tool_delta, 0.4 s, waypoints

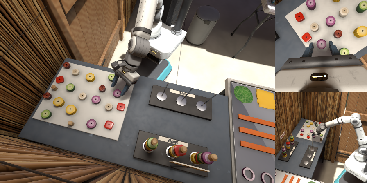R -54 604 315, -38 85 -38, -71 0 70, 54. Camera 665, 6 89 45, 100 -6 0

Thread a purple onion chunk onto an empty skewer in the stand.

R492500533500500499494
